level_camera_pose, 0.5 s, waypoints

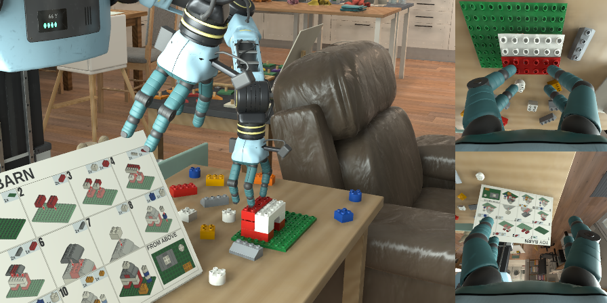R -82 245 898, -35 92 17, -43 0 -90, 112, tips 19 -66 131, 19 66 131, -19 66 131, -19 -66 131. L 54 538 1386, 0 100 0, -45 0 -90, 46, tips 19 32 131, 19 -30 131, -19 -30 131, -19 30 131. Base. Camera 626, 0 30 95, 100 -1 0
R479561475465592517457500410112t500500500i500500500m500500500r500500500 L514635596500600500455500410046t500500500i500500500m500500500r500500500 B500500500

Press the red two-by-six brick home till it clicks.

L514635596500600500455500410047i500498500m500498500r500502500
